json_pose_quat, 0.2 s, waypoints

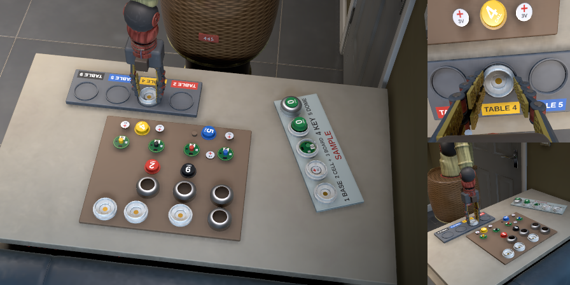R 469 -115 47, -1 0 -100, 3 -100 0, 48. Base. Camera 1612 243 1426, -59 -9 -80, -18 98 2
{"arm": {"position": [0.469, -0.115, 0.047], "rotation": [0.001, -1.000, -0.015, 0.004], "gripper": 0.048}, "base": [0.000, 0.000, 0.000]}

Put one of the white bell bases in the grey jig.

{"arm": {"position": [0.469, -0.116, 0.046], "gripper": 0.063}}
